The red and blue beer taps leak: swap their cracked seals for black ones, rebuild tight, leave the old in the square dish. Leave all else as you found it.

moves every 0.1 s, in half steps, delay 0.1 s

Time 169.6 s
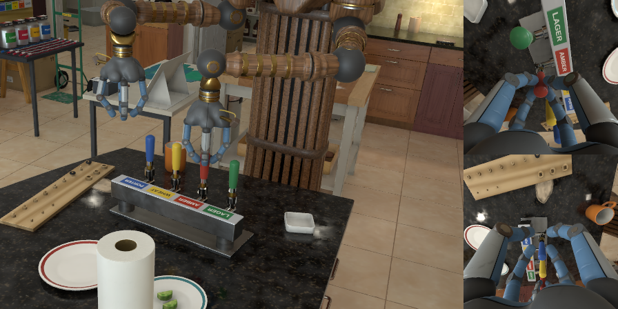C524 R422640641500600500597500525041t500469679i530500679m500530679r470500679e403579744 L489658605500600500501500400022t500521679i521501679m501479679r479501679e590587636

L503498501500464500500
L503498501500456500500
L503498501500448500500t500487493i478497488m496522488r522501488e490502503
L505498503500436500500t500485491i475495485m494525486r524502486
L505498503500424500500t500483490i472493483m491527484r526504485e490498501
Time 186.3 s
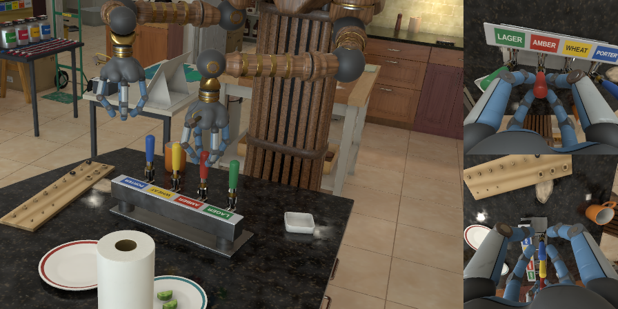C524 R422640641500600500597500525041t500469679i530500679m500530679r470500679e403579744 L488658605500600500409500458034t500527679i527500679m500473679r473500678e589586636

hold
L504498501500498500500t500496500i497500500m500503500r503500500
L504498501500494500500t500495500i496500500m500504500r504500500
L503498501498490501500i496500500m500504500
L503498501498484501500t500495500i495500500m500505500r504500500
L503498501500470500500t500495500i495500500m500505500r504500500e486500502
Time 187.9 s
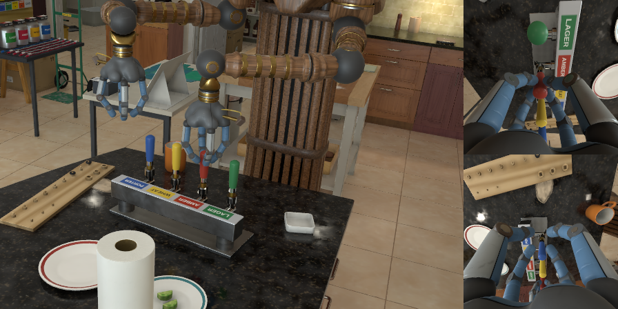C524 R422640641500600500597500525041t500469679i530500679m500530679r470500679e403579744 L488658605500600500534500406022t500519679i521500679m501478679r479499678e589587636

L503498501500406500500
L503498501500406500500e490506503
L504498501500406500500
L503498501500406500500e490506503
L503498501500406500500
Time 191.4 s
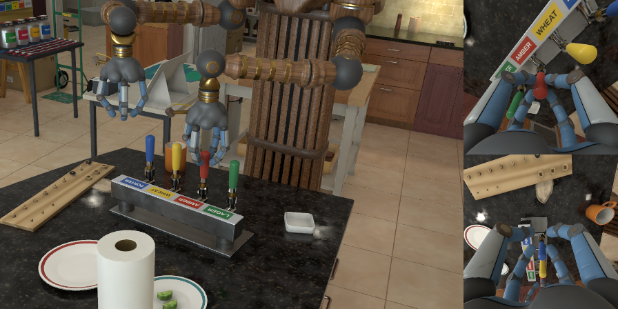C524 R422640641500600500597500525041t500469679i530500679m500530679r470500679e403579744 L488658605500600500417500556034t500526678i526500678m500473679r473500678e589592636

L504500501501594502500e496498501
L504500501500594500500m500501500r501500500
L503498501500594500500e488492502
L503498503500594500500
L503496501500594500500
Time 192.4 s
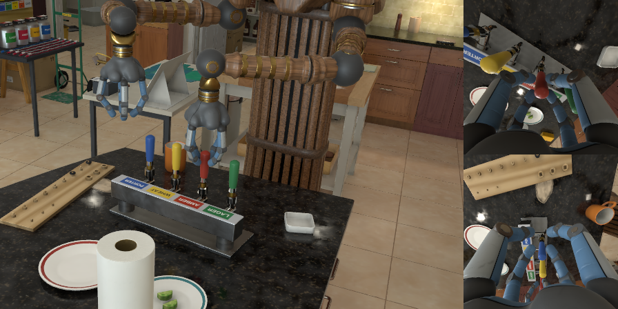C524 R422640641500600500597500525041t500469679i530500679m500530679r470500679e403579744 L488658605500600500573500568035t500527679i527500679m500473679r473500679e589589636

L503498501500594500500e490500503
L503500501500594500500
L503498501500594500500e492494502
L503500503500594500500
L505496503500594500500
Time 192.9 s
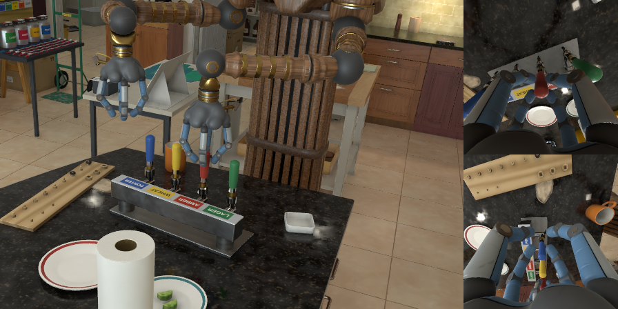C524 R422640641500600500597500525041t500469679i530500679m500530679r470500679e403579744 L488658605500600500599500484035t500527679i527500679m500473679r473500679e589588636

L505496503500594500500e492500502
L504498501501592502500
L503500501501592502500e490494501
L503500501500594500500
L503496501498594501500
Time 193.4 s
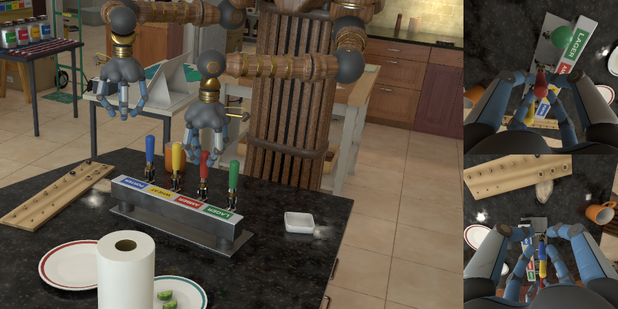C524 R422640641500600500597500525041t500469679i530500679m500530679r470500679e403579744 L488658605500600501549501413035t500527679i527500679m500473679r473500679e589587636

L503496501498594501500e492504502
L505500503500594500500
L503498503500594500500e488496502
L503500501500594500500
L503496501501594502500e494498502
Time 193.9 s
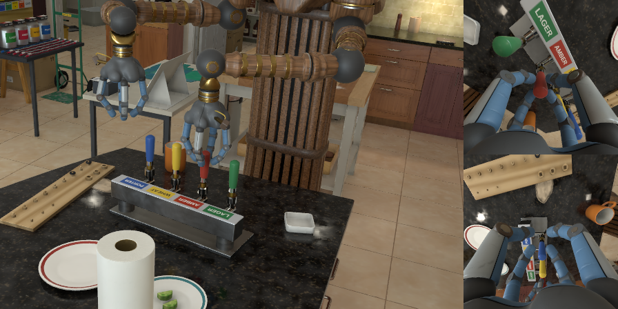C524 R422640641500600500597500525041t500469679i530500679m500530679r470500679e403579744 L488658605500600500462500408035t500527679i527500679m500473679r473500679e589586636

L503498503501594502500
L504498501498580501500
L504498501500544500500
L503498501500514500500
hold
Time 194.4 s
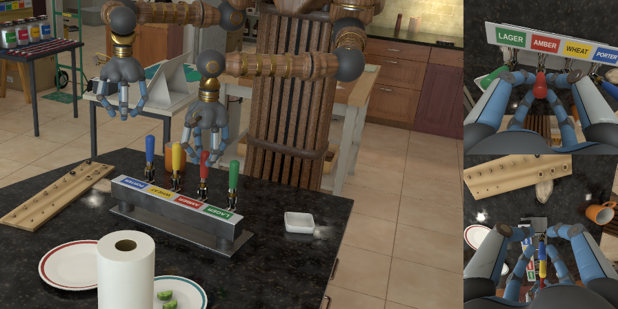C524 R422640641500600500597500525041t500469679i530500679m500530679r470500679e403579744 L488658605500600500410500457035t500527679i527500679m500473679r473500679e589586636

hold
L505498503501496502500t500496500i496500500m500503500r503500500
L505498503501492502500t500495500i495500500m500504500r505500500
L504498501500490500500t500495500m500505500
L503498501500484500500t500495500i495500500m500505500r505500500
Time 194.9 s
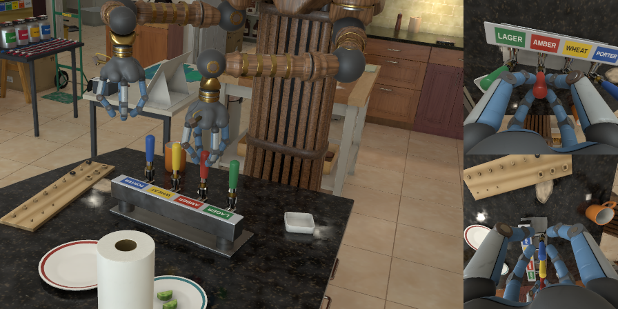C524 R422640641500600500597500525041t500469679i530500679m500530679r470500679e403579744 L488658605500600500410500456030t500524679i525500679m500475679r475500679e589587636

L503498501500470500500t500495500i495500500m500505500r505500500e486500502
L503498501500454500500t500499499i499500499m500501499r501500499
L503500501500432500500t500495497i492500496m500508496r507501496e490502503
L505500503500414500500t500491494i486500492m500515492r513501492
L504498501500406500500t500487493i482500490m499519490r517501490e490500501
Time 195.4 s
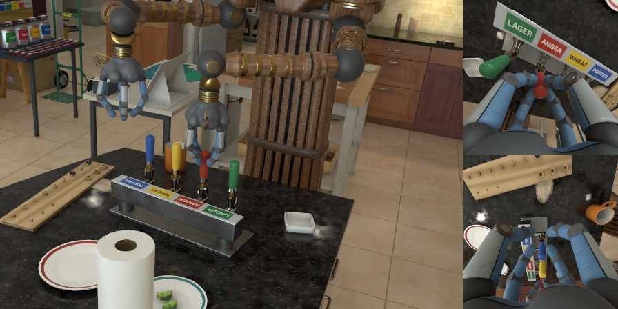C524 R422640641500600500597500525041t500469679i530500679m500530679r470500679e403579744 L488658605500600500433500426024t500521679i522500679m500477679r478500679e589586636

L503496501500406500500r517500491
L503496501500406500500
L503496503500406500500m500517491e490508503
L503496503500406500500
L503496501500406500500e490502503
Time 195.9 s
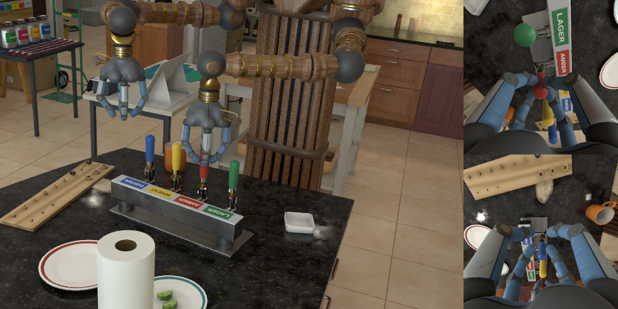C524 R422640641500600500597500525041t500469679i530500679m500530679r470500679e403579744 L488658605500600500517500401022t500520678i521500678m500478679r479500678e589587636

L503496501500406500500
L503496501500406500500e490506503
L503496501500406500500
L504496501500406500500e488504502
L505496503500406500500
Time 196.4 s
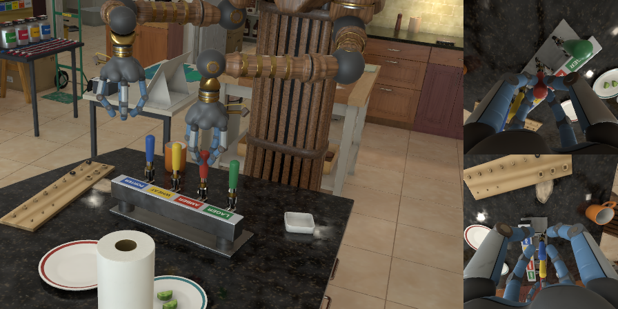C524 R422640641500600500597500525041t500469679i530500679m500530679r470500679e403579744 L488658605500600500588500452022t500520678i521500678m500478679r479500678e589588636

L503496503500406500500e492502502
L503496501500406500500
L503496501500406500500
L503496501500406500500e490504503
L503496501500406500500i483499491m499518490
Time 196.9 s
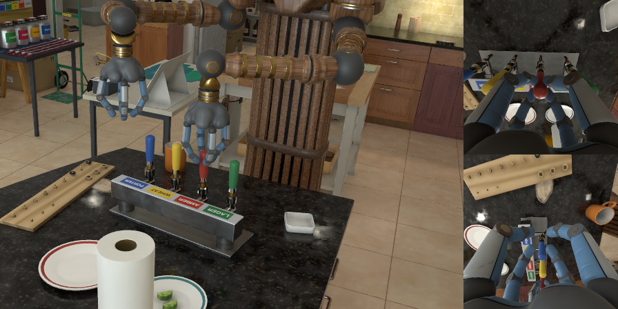C524 R422640641500600500597500525041t500469679i530500679m500530679r470500679e403579744 L488658605500600500592500539022t500520678i521500678m500478679r479500678e589589636

L503496501498406501500
L504496501498406501500e492508502
L504496501501406502500e492498501
L504496501501406502500
L504496501500406500500
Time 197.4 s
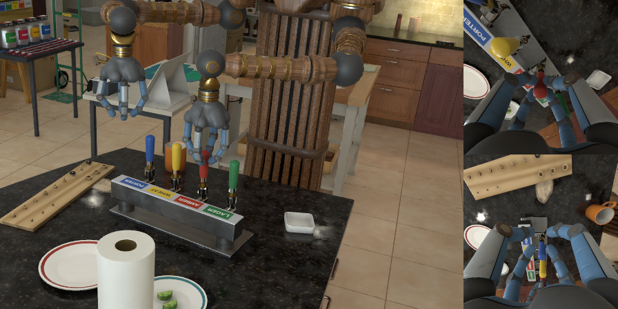C524 R422640641500600500597500525041t500469679i530500679m500530679r470500679e403579744 L488658605500600500526500597022t500520678i521500678m500478679r479500678e589589636

L503496501500406500500e489510504
L503496503500406500500
L503496503498406501500e492506502
L503496501498406501500
L504496501500408500500e490506503
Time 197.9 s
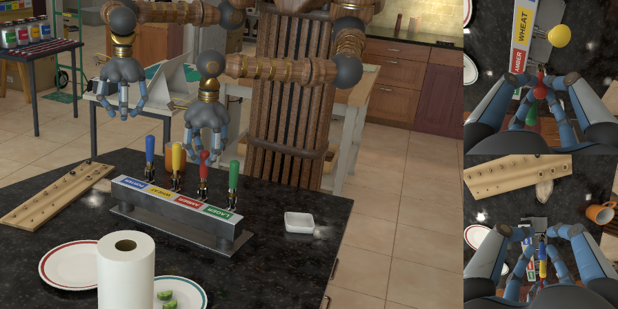C524 R422640641500600500597500525041t500469679i530500679m500530679r470500679e403579744 L488658605500600500440500580022t500520678i521500678m500478679r479500678e589591636

L505496503500406500500
L503496501500414500500e490504503
L503496501498450501500
hold
hold
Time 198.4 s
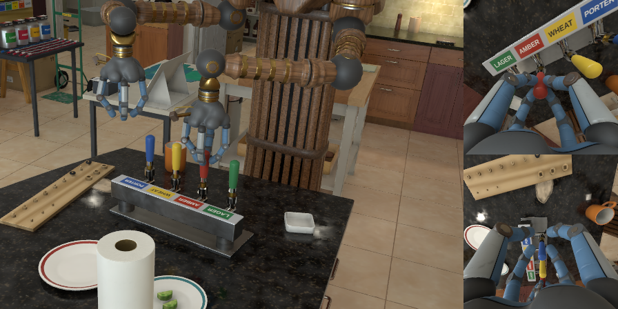C524 R422640641500600500597500525041t500469679i530500679m500530679r470500679e403579744 L488658605500600500402500517022t500520678i521500678m500478679r479500678e589592636

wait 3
L504494501
hold
hold
L505494503500502500500t500492496i488499494m500513493r511500494
L503494503500506500500t500498499i496500498m500504498r503500498
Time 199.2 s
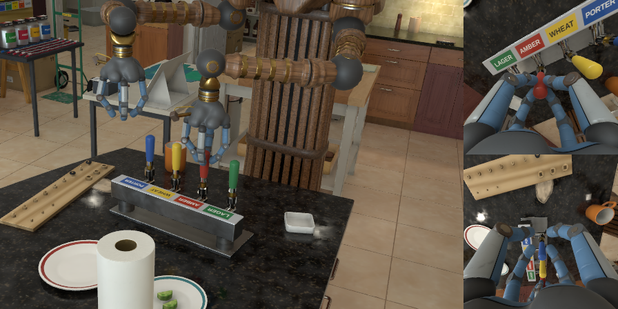C524 R422640641500600500597500525041t500469679i530500679m500530679r470500679e403579744 L488658605500600500402500517022t500520678i521500679m500478679r479500678e589592636

L503494501501510502500t500501500i501500500m500499500r499500500
L503496501500516500500t500501500i501500500m500499500r499500500
L505496503500530500500t500502500i502500500m500498500r499500500
L503496503500546500500t500502499i502500499m501498499r498500499
L503498501500568500500t500504499i504500499m501497499r497500499e492492502
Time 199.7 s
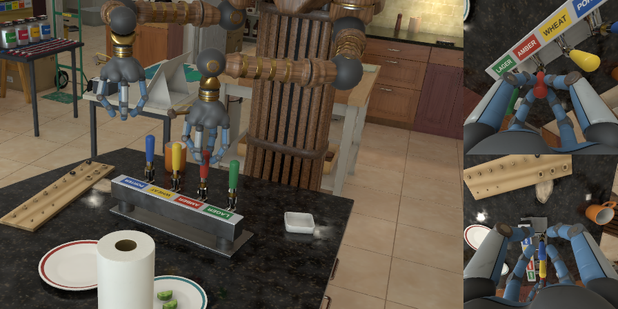C524 R422640641500600500597500525041t500469679i530500679m500530679r470500679e403579744 L488657605500600500407500536027t500523679i524499679m499476679r477500679e589592636

L503500501500586500500t500503500i503500500
L504498501500592500500
L505500503500594500500m500499501r499500501e494496502
L503498503501594502500t500501500r499500501
L503498501500594500500i500501500e492494502
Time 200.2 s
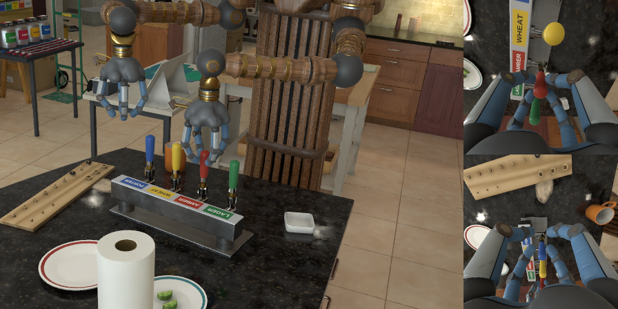C524 R422640641500600500597500525041t500469679i530500679m500530679r470500679e403579744 L488657605500600500464500593034t500526679i527499679m500473679r474500678e589591636

L504498501500592500500
L503498501500592500500r499500500
L503498501500594500500e490500503
L503498503500594500500
L505498503500594500500e490494501
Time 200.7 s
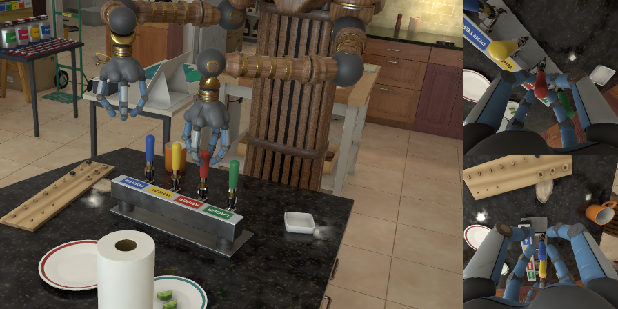C524 R422640641500600500597500525041t500469679i530500679m500530679r470500679e403579744 L488657605500600500551500586035t500527679i527500679m500473679r473500679e589590636

L504500501500594500500
L503496501500592500500e488494502
L503498501500592500500
L503498501500594500500
L503498503500594500500e492496502
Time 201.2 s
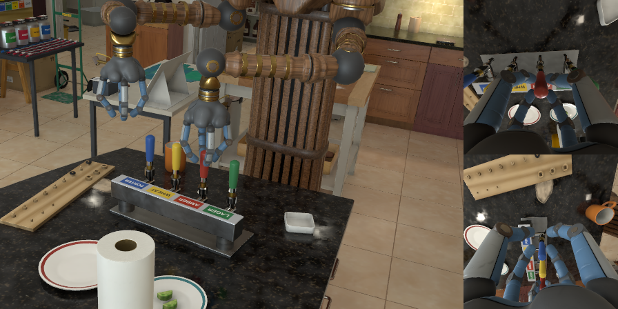C524 R422640641500600500597500525041t500469679i530500679m500530679r470500679e403579744 L488658605500600500599500514035t500527679i527500679m500473679r473500679e589588636

L503498503501592502500
L504496501500592500500
L504498501500594500500e490502503
L503498501500594500500
L503498501498594501500e494494502
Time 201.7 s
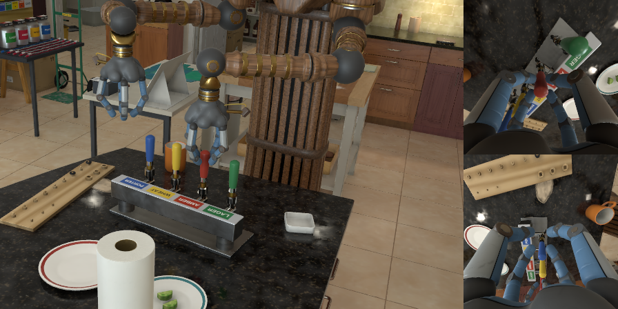C524 R422640641500600500597500525041t500469679i530500679m500530679r470500679e403579744 L488657605500600500573500431035t500527679i527500679m500473679r473500679e589587636

L503500503498594501500
L504496501500592500500
L503498501500592500500e490500503
L505500503500594500500
L505498503500594500500
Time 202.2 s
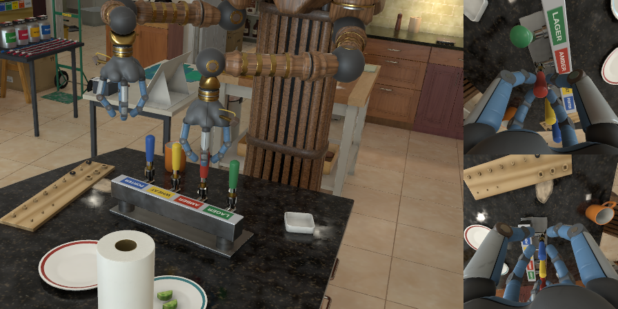C524 R422640641500600500597500525041t500469679i530500679m500530679r470500679e403579744 L488657605500600500491500400035t500527679i527500679m500473679r473500679e589586636

L503498501501592502500e494498502
L503498501501592502500
L504498501498594501500
L503498503500584500500e490504503
L503498501500550500500
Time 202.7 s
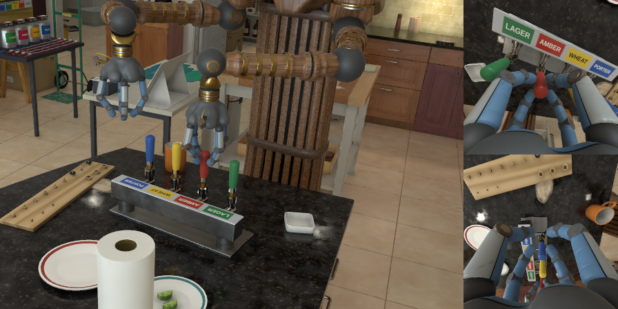C524 R422640641500600500597500525041t500469679i530500679m500530679r470500679e403579744 L488658605500600500417500444035t500527679i527500679m500473679r473500679e589586636

hold
hold
hold
L504498501500496500500t500497500i497500500m500504500r503500500
L505498503501492502500t500496500i495500500m500506500r504500500
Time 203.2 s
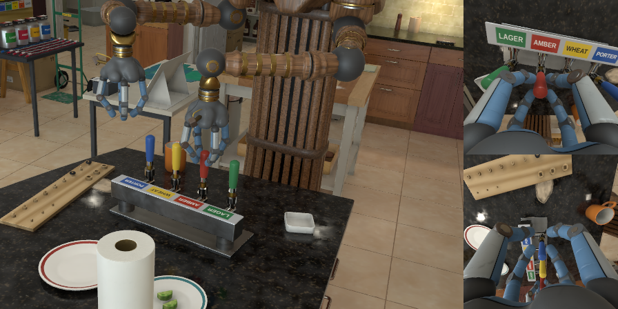C524 R422640641500600500597500525041t500469679i530500679m500530679r470500679e403579744 L488658605500600500410500456035t500527679i527500679m500473679r473500679e589586636

L503498503501490502500t500496500r504500500
L503498501500486500500t500496500i495500500m500506499r505500500
L503498501500470500500t500496500i498500500m500501499r505500500
L503498501500452500500t500501500i500499500r505500500e488498502
L503498501500432500500t500497498i494499497m499507497r504500498
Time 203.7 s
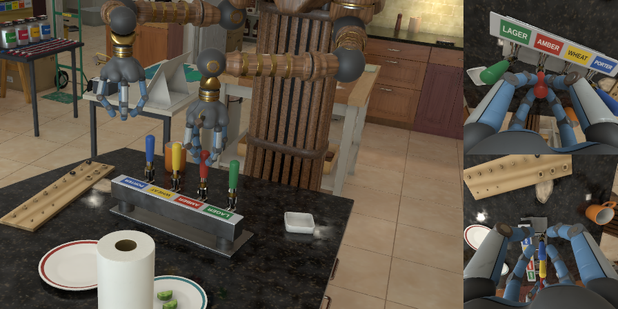C524 R422640641500600500597500525041t500469679i530500679m500530679r470500679e403579744 L488658605500600500421500439025t500522679i523501680m501477680r478500679e589586636

L504498501500414500500t500493496i487499493m499514493r510501494
L505498503500408500500t500488494i481499490m499519490r516500490e492508502
L503498503500406500500m500519490r517500490
L503496501500406500500e486502502
L503496501500406500500
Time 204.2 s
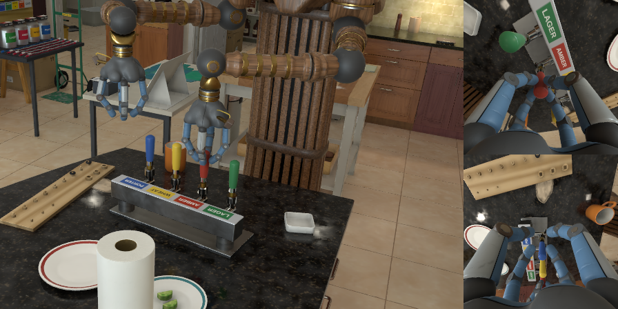C524 R422640641500600500597500525041t500469679i530500679m500530679r470500679e403579744 L488658605500600500492500400022t500521678i521501679m501479678r479499678e589587636

L503496501500406500500e490504503
L503496503500406500500r516501491
L505498503500406500500e488504502
L505496503500406500500
L503496501500406500500e490506503
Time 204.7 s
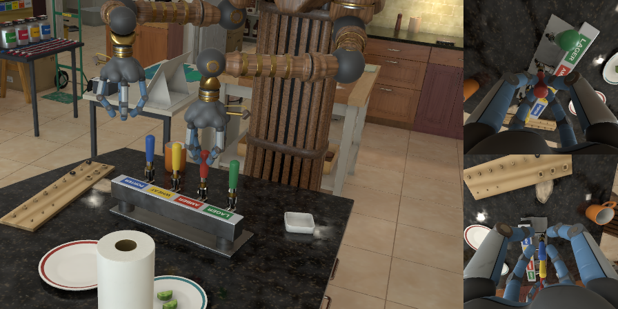C524 R422640641500600500597500525041t500469679i530500679m500530679r470500679e403579744 L488658605500600500573500432022t500521678i521501679m501479679r479500678e589587636

L503498501500406500500e490504503
L503496501500406500500
L503498501501406502500e494502502
L503498501501406502500
L504496501500406500500
